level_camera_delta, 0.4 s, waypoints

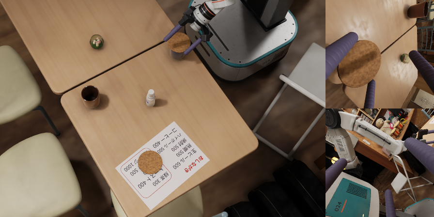R 98 1270 1295, 60 7 -80, -80 14 -59, 116. L 129 1580 951, -64 70 -33, -62 -72 -32, 104. Camera 2398, 5 92 39, 100 -5 0

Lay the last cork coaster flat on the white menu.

R500500500500500500500 L500467500500500500495
